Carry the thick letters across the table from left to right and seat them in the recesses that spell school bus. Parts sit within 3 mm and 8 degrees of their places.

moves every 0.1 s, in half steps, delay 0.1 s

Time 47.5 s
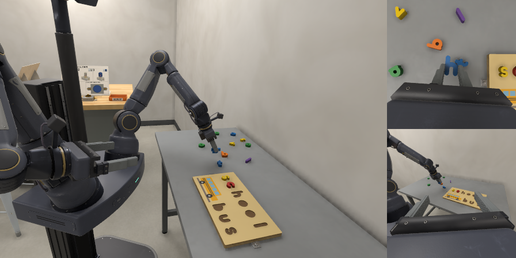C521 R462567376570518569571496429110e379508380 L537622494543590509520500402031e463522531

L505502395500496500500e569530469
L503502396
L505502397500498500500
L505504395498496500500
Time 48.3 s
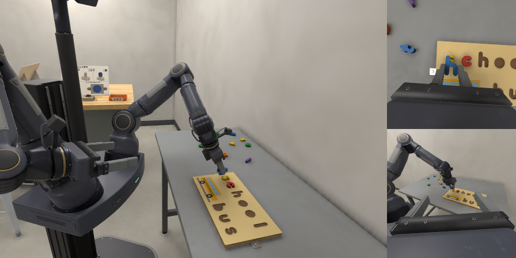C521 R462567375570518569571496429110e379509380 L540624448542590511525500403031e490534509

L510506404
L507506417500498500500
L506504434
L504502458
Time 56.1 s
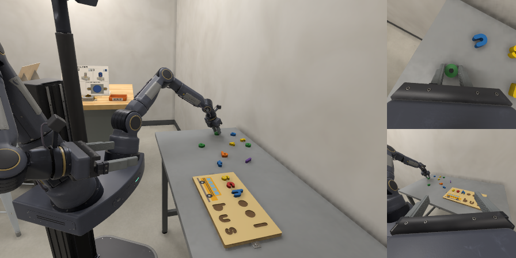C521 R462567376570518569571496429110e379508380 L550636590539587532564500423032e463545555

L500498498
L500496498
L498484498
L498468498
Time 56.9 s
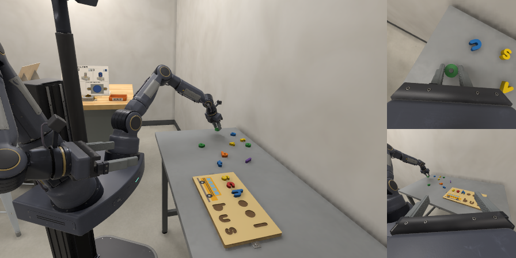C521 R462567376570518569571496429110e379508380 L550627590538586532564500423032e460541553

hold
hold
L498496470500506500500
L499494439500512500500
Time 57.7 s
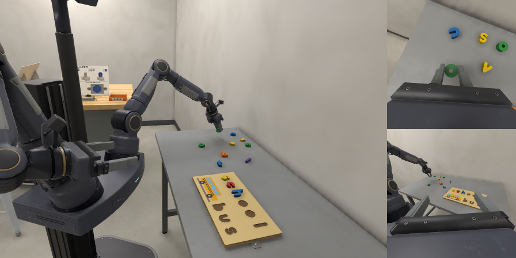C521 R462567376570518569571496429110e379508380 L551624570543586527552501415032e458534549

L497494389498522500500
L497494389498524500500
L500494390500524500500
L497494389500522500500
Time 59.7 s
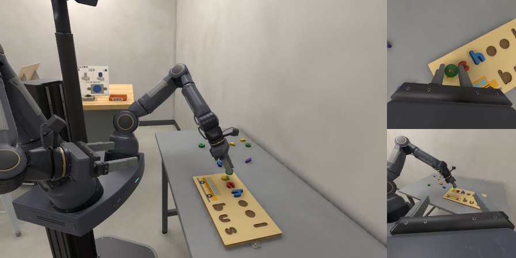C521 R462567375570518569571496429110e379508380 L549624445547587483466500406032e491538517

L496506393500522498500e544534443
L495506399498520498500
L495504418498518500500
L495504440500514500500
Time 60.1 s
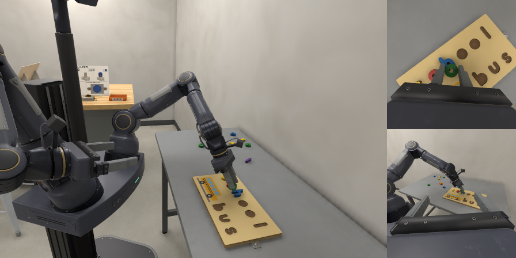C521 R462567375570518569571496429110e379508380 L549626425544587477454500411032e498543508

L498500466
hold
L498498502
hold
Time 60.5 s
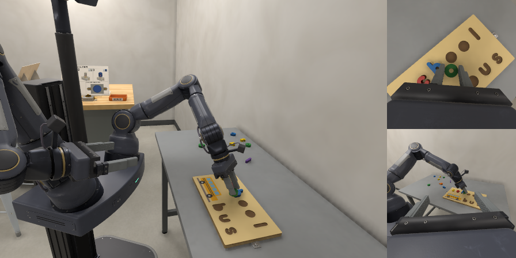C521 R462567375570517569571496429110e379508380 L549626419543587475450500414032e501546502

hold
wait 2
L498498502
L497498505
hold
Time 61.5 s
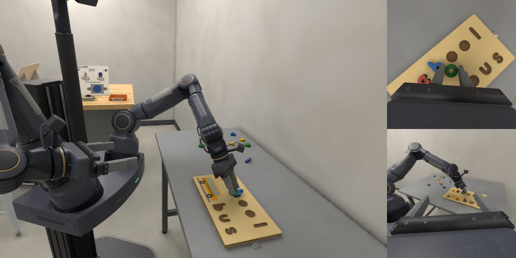C521 R462567375570517569571496429110e379508380 L550626419543587475450500414032e501546502

L533510482
L533514482
L524518485
L513518492
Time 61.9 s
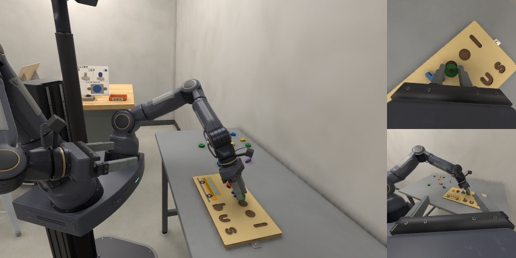C521 R462567375570518569571496429110e379508380 L556629415543587475450500414032e503550499

L506516497
L502514500
L502510500
L502506500
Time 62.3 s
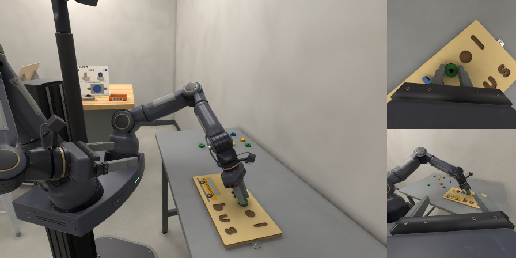C521 R462567375570517569571496429110e379508380 L557633414543587475450500414032e505553497

L500506500
L498506500
hold
L496502503
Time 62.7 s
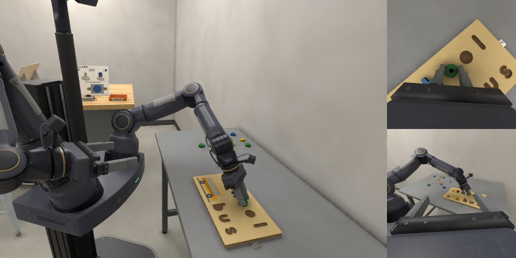C521 R462567375570517569571496429110e379508380 L558634414544586475450500414032e505554496

hold
hold
L498502502500500500514
L498502502500500500509
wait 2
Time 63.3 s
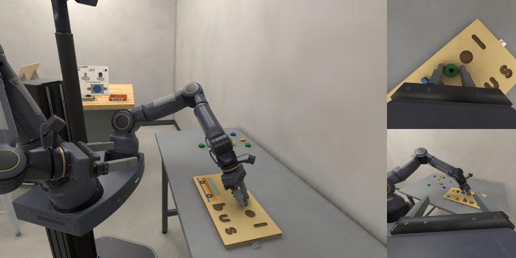C521 R462567375570517569571496429110e379508380 L558634414543586475450500414046e505554496

L499484506
L501460514
L507448535500494500517
L515452566500486500500
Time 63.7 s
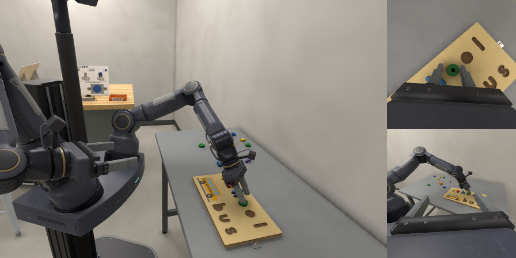C521 R462567375570517569571496429110e379508380 L558629416544586475450500413041e504552498

L519462590500482500500
L522474604500480498500
L522484606500480498500e473484562
L524488607500480498500
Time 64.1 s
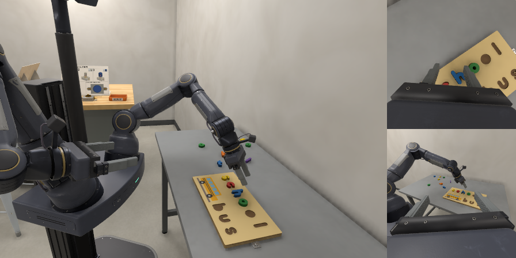C521 R462567375570517569571496429110e379509380 L563622439548586482464500407058e497544513

L524492605500480498500
L522492604500480498500
L522494606500480500500
L522496606500480500500
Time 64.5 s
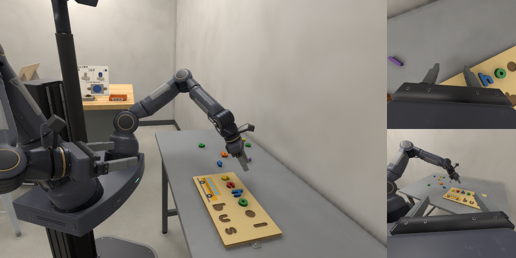C521 R462567375570517569571496429110e379509381 L568620459551585488477500403058e492542521

L522498606500480498500
L522500604500480498500
L522500604500480498500
L522500608500480498500
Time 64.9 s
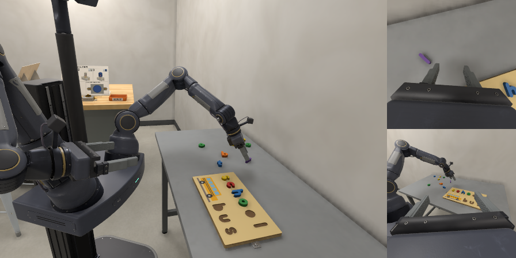C521 R462567375570518569571496429110e379509380 L574620485553585496494500400058e485540531

L522502606502480498500e484508534
L522504604502480498500
L522506608500480498500
L520506606500480498500
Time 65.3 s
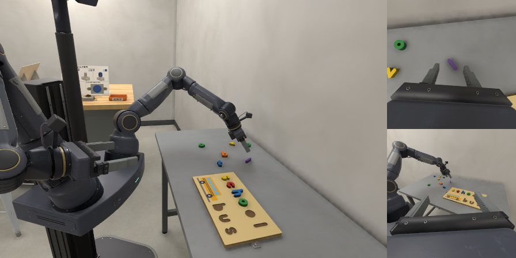C521 R462567376570518569571496429110e379508380 L579622508554584505509500400058e482542537

L519506602502480498500
L520508606502480498500
L521510602502480498500
L521510600502482498500
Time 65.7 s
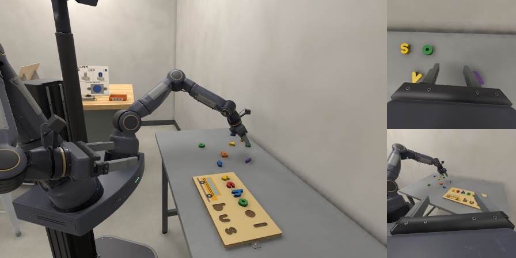C521 R462567376570518569571496429110e379508380 L583623528554584512522500402058e481545541

L516508586500484498500
L511506571500486498500
L507504546502490500500
L501500518502496500500
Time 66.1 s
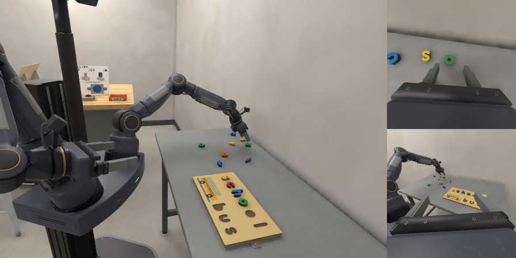C521 R462567376570518569571496429110e379508380 L587626546553583518533500406058e482550544

hold
hold
hold
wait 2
L499496496
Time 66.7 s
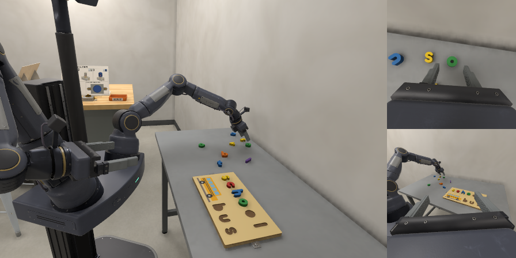C521 R462567376570518569571496429110e379508380 L587626547552583519534500406058e483551544

hold
hold
hold
L509512502
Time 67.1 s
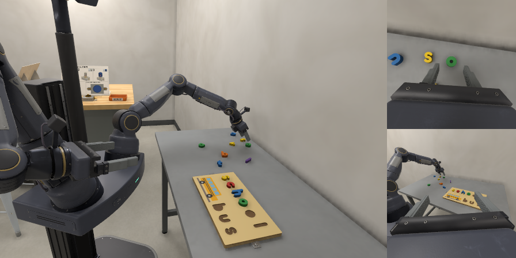C521 R462567376570518569571496429110e379508380 L587625546552583519534500406058e483551544

L520528506
L524536510
L524536510
L520528506
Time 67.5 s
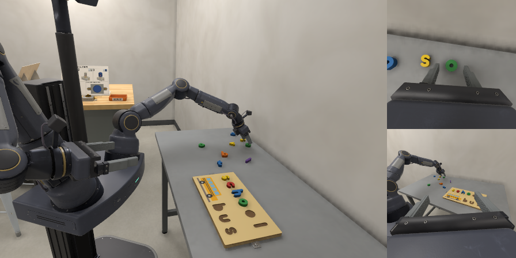C521 R462567376570518569571496429110e379508380 L592632548552583519534500406058e486556544

L513520504500500498460
L507508503500500498460
L502502502500500500460
hold
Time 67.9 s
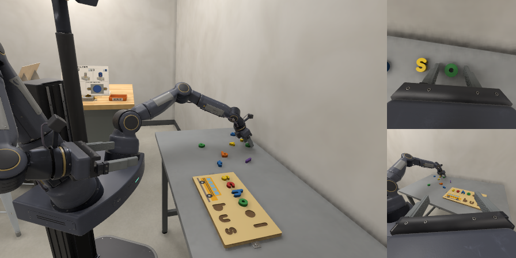C521 R462567376570518569571496429110e379508380 L594636549553583519534500406051e489562543

L498498498500500500460
L498498498500500500467
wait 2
L498496500
L498484500
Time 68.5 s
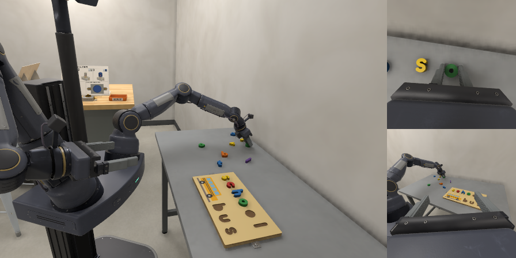C521 R462567376570518569571496429110e379508380 L595636549552583519534500406032e490562543

L498468500
L498448498
L498438498
L498458498
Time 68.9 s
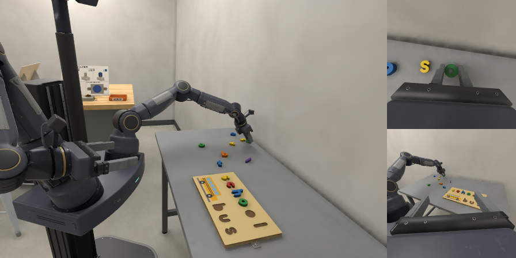C521 R462567376570518569571496429110e379508380 L594627549552583519534500406032e488558543

hold
hold
hold
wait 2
L489494472500504500500
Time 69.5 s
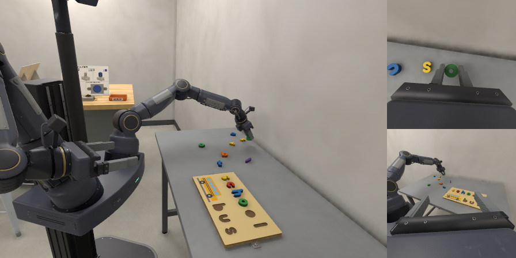C521 R462567376570518569571496429110e379508380 L595625549552583519534500406032e488557542

L481492441500510500500
L474490415502516500500
L468490398500518500500
L467490392500518500500
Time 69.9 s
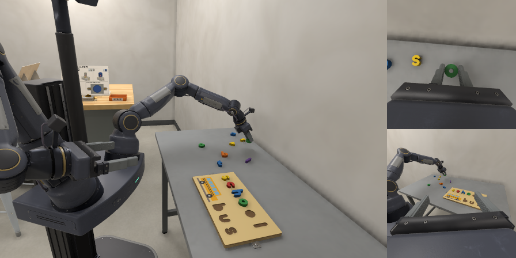C521 R462567376570518569571496429110e379508380 L590624532554583514524500403032e485550540

L467490392500518500500
L467492388498520500500e497478484
L466494395498520500500e499484484
L465494393500520500500e504484477
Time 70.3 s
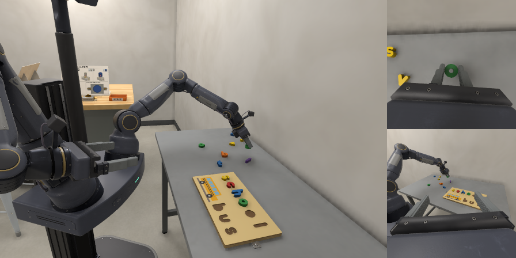C521 R462567376570518569571496429110e379508380 L584622511556583506512500401032e484545537

L467494390500518500500
L467496390500518500500
L466498395500520500500
L466498395500520500500
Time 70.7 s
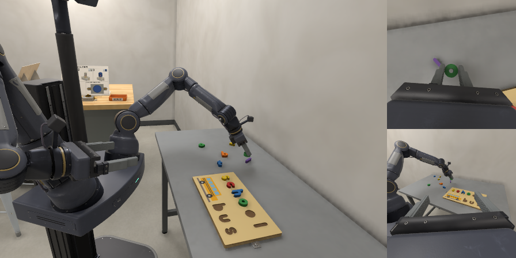C521 R462567375570518569571496429110e379509381 L576622485556583498495500400032e486541530

L466498395500518500500
L465500391498518500500
L467502392498520500500
L468502394500520500500e527512462
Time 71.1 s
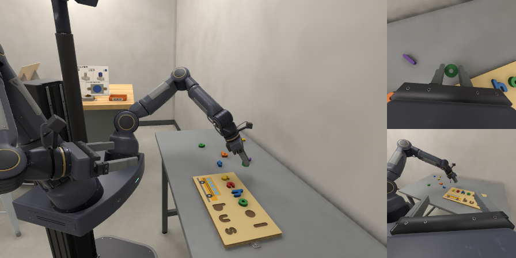C521 R462567375570518569571496429110e379509381 L569622461555583489481500402032e491540522

L465502393500520500500
L465504391500520500500
L465506393500518500500
L466506395498518500500
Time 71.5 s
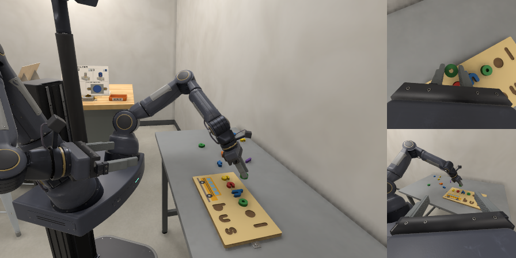C521 R462567375570518569571496429110e379509381 L563623440553583483469500405032e495542514

L465506393498520500500
L466506396500520500500
L467508402500518500500e521524441
L473506420500514498500e517522450
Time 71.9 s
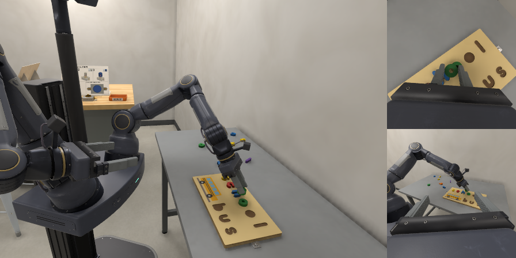C521 R462567375570518569571496429110e379509381 L556625417550583475455500411032e501546501

L479504441500510498500
L488500468498506500500
hold
hold
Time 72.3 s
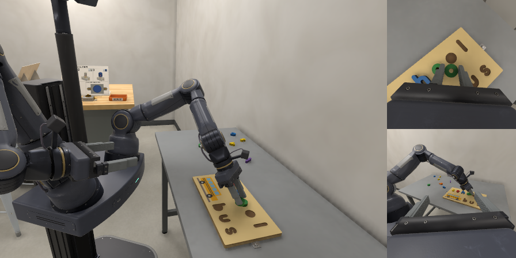C521 R462567375570517569571496429110e379509381 L552626406548583472450500414032e503549493

hold
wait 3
L499500504
hold
hold
